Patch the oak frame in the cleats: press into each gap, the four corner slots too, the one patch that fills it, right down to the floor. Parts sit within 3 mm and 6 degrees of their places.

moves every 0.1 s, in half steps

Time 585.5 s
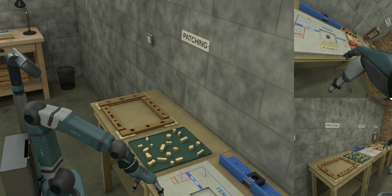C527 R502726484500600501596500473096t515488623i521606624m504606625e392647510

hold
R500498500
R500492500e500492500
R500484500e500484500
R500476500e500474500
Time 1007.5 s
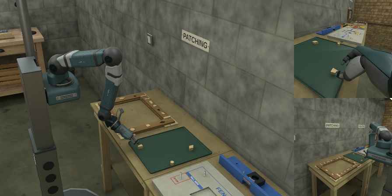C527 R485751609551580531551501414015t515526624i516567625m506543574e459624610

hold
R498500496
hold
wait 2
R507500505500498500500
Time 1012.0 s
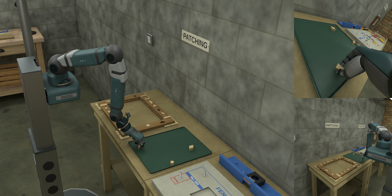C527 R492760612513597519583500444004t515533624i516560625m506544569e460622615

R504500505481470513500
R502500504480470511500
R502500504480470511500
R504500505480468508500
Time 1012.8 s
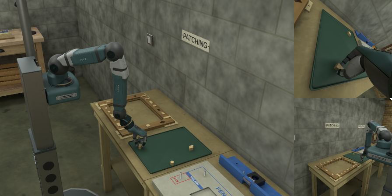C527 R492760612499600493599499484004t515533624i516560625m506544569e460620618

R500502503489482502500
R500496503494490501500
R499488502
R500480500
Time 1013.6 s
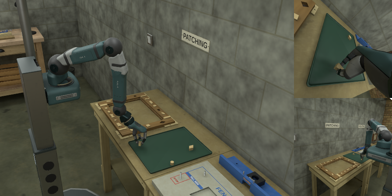C527 R492755613499599488599500490004t515533624i516560625m506544569e458614619

hold
R509484508500498500500
R518470520502496501500
R533470540502490501500
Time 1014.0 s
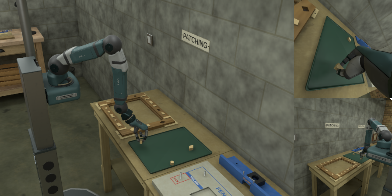C527 R494751615499599489600500492004t515533624i516560625m506544569e458612621

R548482558503486500500
R557492572503484500500
R559498580503484500500
R554500587503484500500
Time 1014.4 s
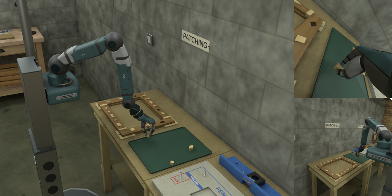C527 R506750630500600490600500503004t515533624i516560625m506544569e459611630

R551500591503484500500
R547500594503484500500
R544500599503484500500
R541498602504484501500
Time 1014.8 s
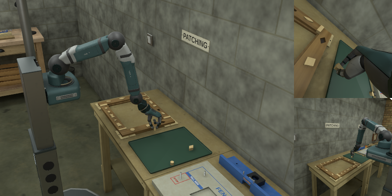C527 R514750646501600492599500514004t515533624i516560625m506544569e460613642

R538498607504484501500
R532500608503482500500
R528500610503482500500
R523500614504484501500
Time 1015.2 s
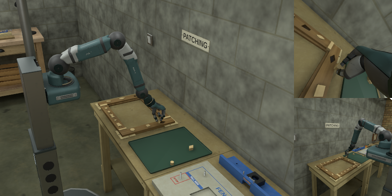C527 R522750671501600495596500527004t515533624i516560625m506544569e460616653

R519498616504484501500
R513500618503484500500
R510500622503482500500
R505500623504484501500
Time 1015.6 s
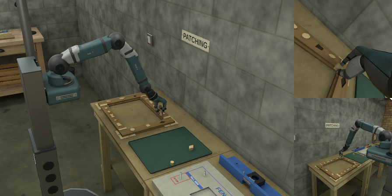C527 R525750692501600497593500537004t515533624i516560625m506544569e458620665

R500500619504484501500
R496498611503484500500
R493502598502486501500
R493508566502492501500
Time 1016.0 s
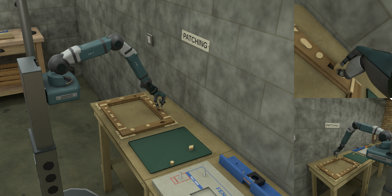C527 R524750716500600498588500547004t515533624i516560625m506544569e456624676

R495516535502496501500
R497516515
R499512504
hold
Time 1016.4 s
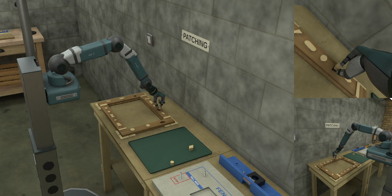C527 R524753719500600499588500548004t515533624i516560625m506544569e455628678

R500502500501500498500
hold
hold
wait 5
R498504499
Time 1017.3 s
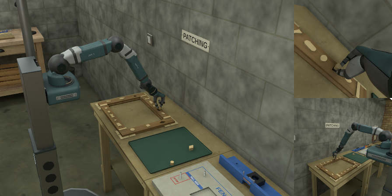C527 R524753719501600499588500548004t515533624i516560625m506544569e455628678

R498508499501500498500
R498512499
R500512500
R500510500
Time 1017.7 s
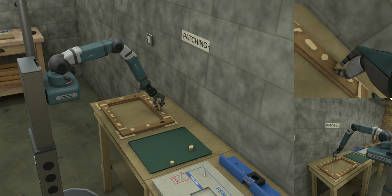C527 R523755718502600500588499548004t515533624i516560625m506544569e456630678

R500506500
hold
R500502500
hold
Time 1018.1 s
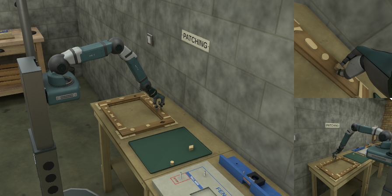C527 R523756719502600500588499548004t515533624i516560625m506544569e456631678

hold
hold
R500502500
hold
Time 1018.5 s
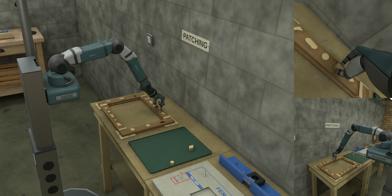C527 R523757718502600500588499548004t515533624i516560625m506544569e456631678

hold
hold
R500498500
hold
R501498498
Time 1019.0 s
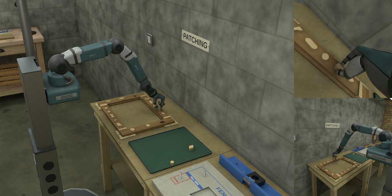C527 R523756718502600500588499548004t515533624i516560625m506544569e456631678

hold
R501500498
hold
hold
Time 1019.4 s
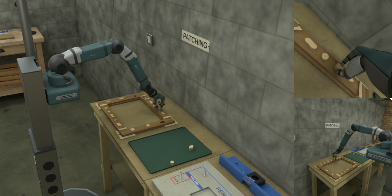C527 R523756718502600500588499548004t515533624i516560625m506544569e456631678

R501502498
hold
R500502500
R499502502
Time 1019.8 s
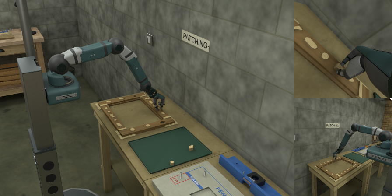C527 R524757718502600500588499548004t515533624i516560625m506544569e456631678

hold
hold
hold
hold
R500502500
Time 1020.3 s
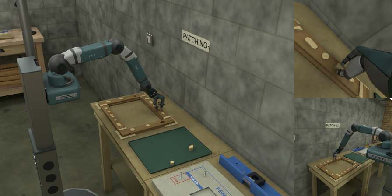C527 R523757718502600500588499548004t515533624i516560625m506544569e456631678

hold
hold
hold
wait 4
Rt502503500
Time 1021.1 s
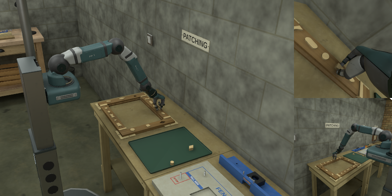C527 R523757718502600500588499548004t515533624i516560625m506544569e456632678

hold
hold
Rt500502499i500498499
Rt499500499i500501500
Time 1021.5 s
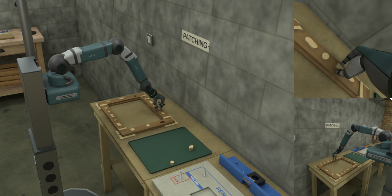C527 R523757718502600500588499548004t516532625i516560625m506544569e456632678

Rt500498500i500503500
Rt500496500i500505500
Rt500493500i500508500m500500502
hold
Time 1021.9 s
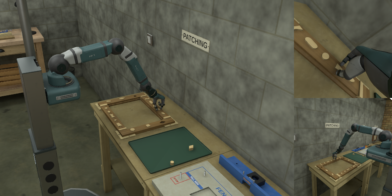C527 R523757718502600500588499548009t515530624i516563625m506544569e456632678

Rt500497500m500499503
Rt500499500m500499503
Rm500500502
Rm500500502
R500498500m500501502
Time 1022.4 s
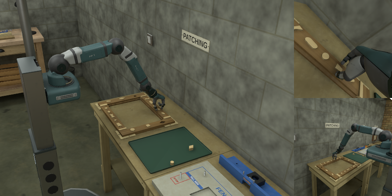C527 R523757718502600500588499548016t515525624i516569625m507543573e456632678

R500492500
R498484499
R495478497
R486480492
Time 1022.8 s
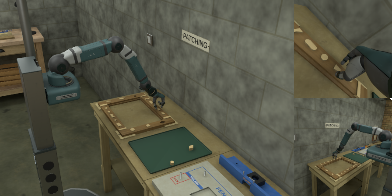C527 R523754718502600500588499548016t515525624i516569625m507544574e455629678

R472490488499498502500
R472500488498498503500
R486512492
R497516498
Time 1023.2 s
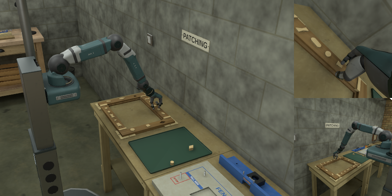C527 R519755716501600498587500549016t515525624i516569625m507544574e455626678

R500516500
R500512500
hold
Ri499500500
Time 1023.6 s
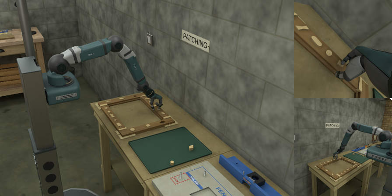C527 R519756716501600499587500549016t515525624i516569625m507544574e455628678

hold
hold
hold
R502488497t500497500i500503500
R507474490500502500500
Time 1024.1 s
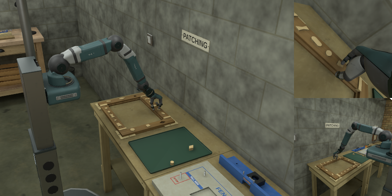C527 R519754716501600499587500549018t515524624i515570625m507544574e455627678

R524466476500506500500
R540472457500510500500
R556482437500514500500
R565494421500516500500
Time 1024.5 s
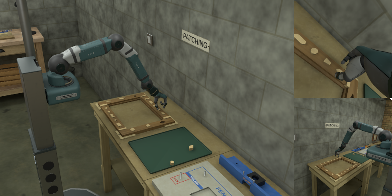C527 R526750708501600499590500543020t515522624i515572625m507544574e457624673

R569500412500518500500
R567500408500518500500
R565500404500518500500
R561500401498518499500
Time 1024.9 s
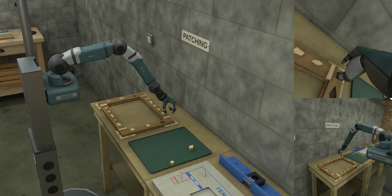C527 R541750688500600498596500529021t515522624i515572625m507544574e461627663

R558500399500518500500
R556498395500518500500
R551500392498518499500
R548500389498518499500
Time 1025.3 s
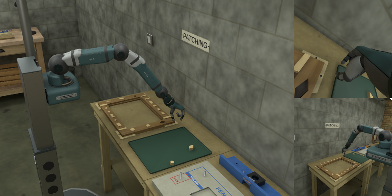C527 R552750667500600498599500517021t515522624i515572625m507544574e465632652

R544500387498518499500
R541500385500518500500
R536500381500518500500
R533500379498518499500
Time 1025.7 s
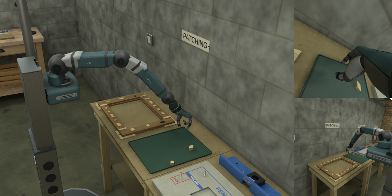C527 R561750644500600498600501504021t515522624i515572625m507544574e466637641

R530500377498518499500
R524502378498518499500
R519504382500518500500
R514502388498516499500
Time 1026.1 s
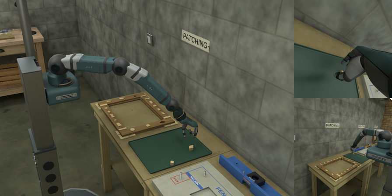C527 R565750622499600497600501493021t515522624i515572625m507544574e466644630

R509502414498512499500
R506500443498508499500
R502500472
R500500490
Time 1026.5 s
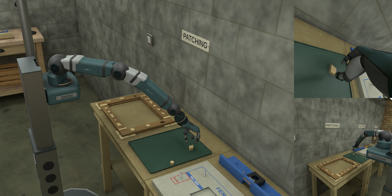C527 R567751609500600497599500486021t515522624i515572625m507544574e465649624

hold
R501500498500500500500
hold
R500500500
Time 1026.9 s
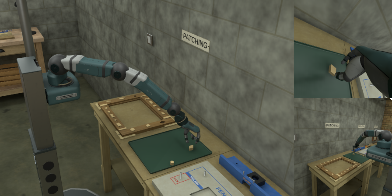C527 R567751609499600497599500486021t515522624i515572625m507544574e465649624

hold
hold
R499504504
R499510509
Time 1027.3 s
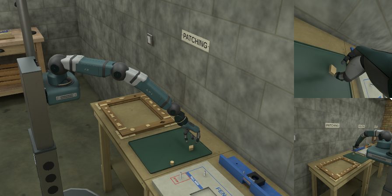C527 R567751609500600497599500486021t515522624i515572625m507544574e465649624

R500522507
R499528504
R499534502
R500532500
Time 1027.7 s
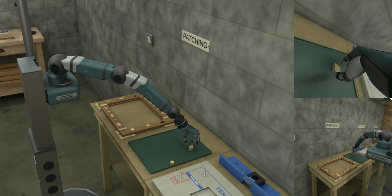C527 R566757610499600497599500487021t515522624i515572625m507544574e465654624

R500526500
R500516500
hold
R500504500
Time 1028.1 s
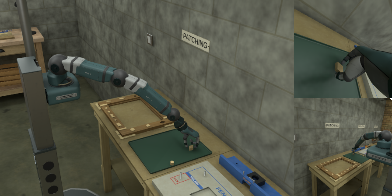C527 R567760610500600497599500487021t515522624i515572625m507544574e464659624

hold
hold
Rt500505500i500496500
hold
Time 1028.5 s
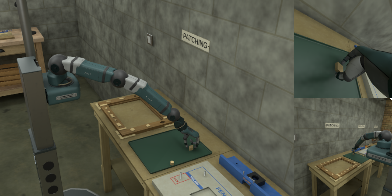C527 R567760610500600497599500487018t515524624i515570625m507544574e464660624

Rt500505500i500496500
Rt500504500i500496500
Rt500504500i500496500
Rt500504500i500496500
Rt500501500i500498500
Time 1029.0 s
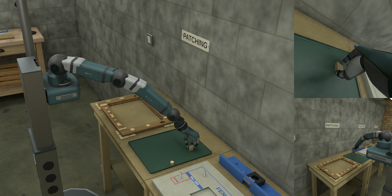C527 R567760610500600497599500487010t515529624i515565625m507544574e464660624

Rt500503499i500497499m500500499
Rm500500497
Rt500504499i500495499
Ri501496499m500500497
Rm500500497
Rt500504499m500500497
hold
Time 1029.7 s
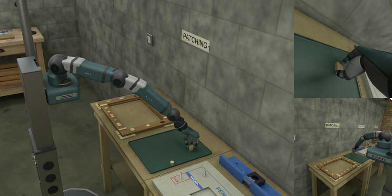C527 R567760610500600497599500487010t515529624i516565625m507544570e464660624

hold
R500500500503502500500
R500500500506506499500
R498500499508514499500
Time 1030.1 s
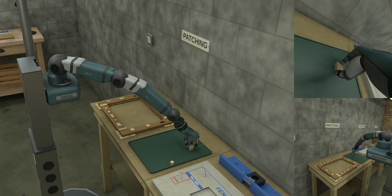C527 R567760610500600499599500484010t515529624i516565625m507544568e464660624

R498500496514520498500
R498500496515524496500
R498502496516524494500
R500502497516524494500
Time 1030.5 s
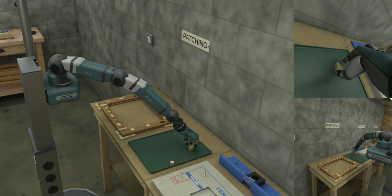C527 R566760610504599510595500468010t515529624i516565625m507544568e465658624

R498502496519526494500
R498500496517526493500
R497500498517524493500
R498502499517524490500
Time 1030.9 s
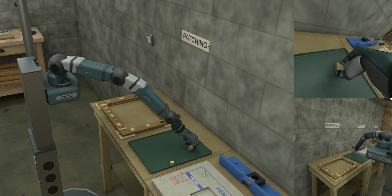C527 R566760610512597522587500451010t515529624i516565625m507544568e465656623

R497502498517524490500
R497502498517522490500
R497502498516522487500
R497502498517524485500
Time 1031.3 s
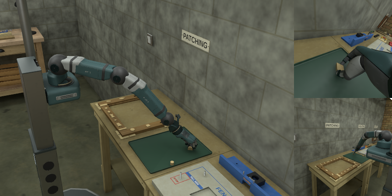C527 R566760610522593529579500439010t515529624i516565625m507544568e465654622

R494502498519522484500
R494502498519522484500
R494504498518522481500
R497504498518520481500
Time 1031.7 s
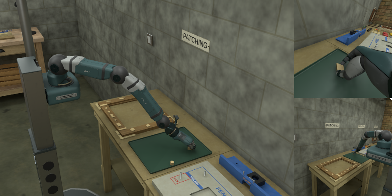C527 R566760610541583537567500426010t515529624i516565625m507544568e465653622

R496506499518520478500
R496504499519518477500t502504499
R493506500520518475500
R496504499518516474500
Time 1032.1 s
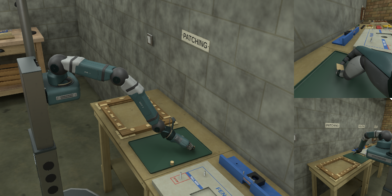C527 R566761610559570541557500418010t516529624i516565625m507544568e464656622

R496506499517514475500
R497504498511510481500
R498500499506506487500
R498492499t499504499
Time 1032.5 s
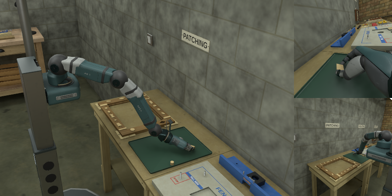C527 R565761609569559542552500414010t517529624i516565625m507544568e464660621

R500484500
R502474501
R499474502500500500500
R500480500
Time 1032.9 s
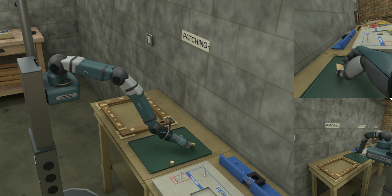C527 R565756610569559542552500414010t516530624i516565625m507544568e465655621

hold
hold
hold
R494484515500498500500
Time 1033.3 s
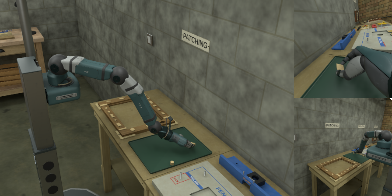C527 R565756609569559542552500414010t516530624i516565625m507544568e465654621

R488470535499494502500
R474470565498490503500
R462482590498486503500
R452492603498482503500
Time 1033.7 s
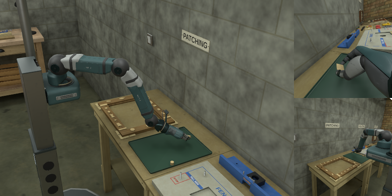C527 R559750624565561546558500419010t516530624i516565625m507544568e466644626

R448498610497482505500
R442500608497480505500
R438498606497480505500
R438498600497480505500
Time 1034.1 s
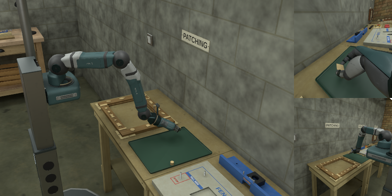C527 R546750645556564553569500427010t516530624i516565625m507544568e466637636

R434500598497482505500
R430500593498482503500
R428500589498482503500
R432500580498482503500
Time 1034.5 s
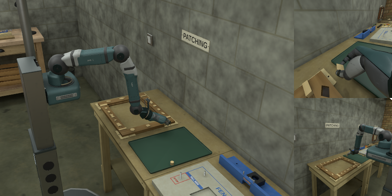C527 R532750662547567558577500437010t516530624i516565625m507544568e465632646

R439502567498484503500
R457508548499488502500
R475512529499492502500
R490516515
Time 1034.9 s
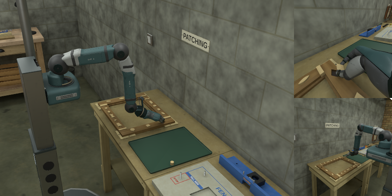C527 R524752670542568560582500442010t516530624i516565625m507544568e465631652

R498512506
hold
R500502500
hold
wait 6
